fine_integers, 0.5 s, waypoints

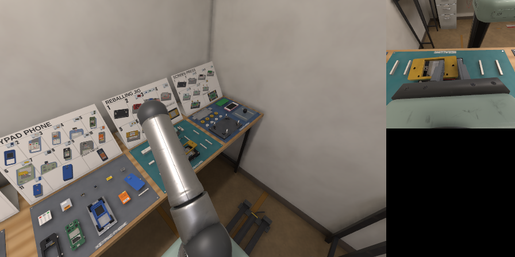R 432 -234 61, -86 -7 -50, -8 100 1, 30. Base. Camera -7 92 706, 54 -51 -67, -69 -72 0
43154,-23429,6141,929,-20925,448,3014,0,0,0

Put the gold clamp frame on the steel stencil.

42492,-22180,5734,70,-20880,36,98,-2,1,0
